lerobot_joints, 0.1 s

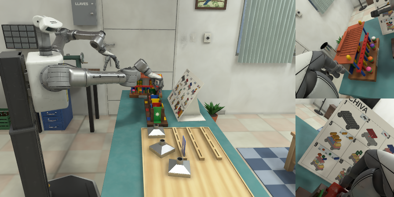R joints 84 7 -76 58 40 -87 96, 795 81 128, 10 -6 -99, 89 -43 11, 0, tips 17 42 134, 25 56 136, 7 57 135, -12 47 60. L joints 92 96 -77 125 -103 74 -112, 512 333 265, 0 0 -100, -97 -26 0, 104, tips 9 10 133, 25 -112 135, 6 -113 135, -11 -113 131. Torso joints 691. Base. Camera 37 -1272 649, 42 84 -36, 90 -44 1
{"right_j1.pos": 84.0, "right_j2.pos": 7.2, "right_j3.pos": -76.4, "right_j4.pos": 58.1, "right_j5.pos": 40.4, "right_j6.pos": -87.1, "right_j7.pos": 96.1, "right_grip.pos": 0, "right_thumb_x.pos": 17.1, "right_thumb_y.pos": 41.8, "right_thumb_z.pos": 133.9, "right_index_x.pos": 24.9, "right_index_y.pos": 55.7, "right_index_z.pos": 135.5, "right_middle_x.pos": 7.0, "right_middle_y.pos": 57.3, "right_middle_z.pos": 134.8, "right_ring_x.pos": -11.6, "right_ring_y.pos": 47.1, "right_ring_z.pos": 60.1, "left_j1.pos": 92.0, "left_j2.pos": 95.7, "left_j3.pos": -76.5, "left_j4.pos": 124.8, "left_j5.pos": -103.4, "left_j6.pos": 74.1, "left_j7.pos": -111.6, "left_grip.pos": 100, "left_thumb_x.pos": 8.8, "left_thumb_y.pos": 9.9, "left_thumb_z.pos": 133.1, "left_index_x.pos": 24.9, "left_index_y.pos": -112.5, "left_index_z.pos": 134.8, "left_middle_x.pos": 6.5, "left_middle_y.pos": -112.6, "left_middle_z.pos": 135.3, "left_ring_x.pos": -11.4, "left_ring_y.pos": -113.2, "left_ring_z.pos": 131.3, "t1.pos": 690.9, "forward.pos": 0.0, "left.pos": 0.0, "turn_left.pos": 0.0}

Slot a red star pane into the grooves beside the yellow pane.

{"right_j1.pos": 82.6, "right_j2.pos": 6.5, "right_j3.pos": -77.0, "right_j4.pos": 57.2, "right_j5.pos": 39.3, "right_j6.pos": -85.9, "right_j7.pos": 96.7, "right_grip.pos": 0, "right_thumb_x.pos": 13.1, "right_thumb_y.pos": 53.8, "right_thumb_z.pos": 129.9, "right_index_x.pos": 23.9, "right_index_y.pos": 48.7, "right_index_z.pos": 132.5, "right_middle_x.pos": 7.0, "right_middle_y.pos": 53.3, "right_middle_z.pos": 132.8, "right_ring_x.pos": -11.1, "right_ring_y.pos": 46.4, "right_ring_z.pos": 60.4, "left_j1.pos": 92.0, "left_j2.pos": 95.6, "left_j3.pos": -76.5, "left_j4.pos": 124.8, "left_j5.pos": -103.4, "left_j6.pos": 74.1, "left_j7.pos": -111.6, "left_grip.pos": 100, "left_thumb_x.pos": 8.8, "left_thumb_y.pos": 9.9, "left_thumb_z.pos": 133.1, "left_index_x.pos": 24.9, "left_index_y.pos": -112.5, "left_index_z.pos": 134.8, "left_middle_x.pos": 6.5, "left_middle_y.pos": -112.6, "left_middle_z.pos": 135.3, "left_ring_x.pos": -11.4, "left_ring_y.pos": -113.2, "left_ring_z.pos": 131.3, "t1.pos": 690.9, "forward.pos": 0.0, "left.pos": 0.2, "turn_left.pos": 0.0}
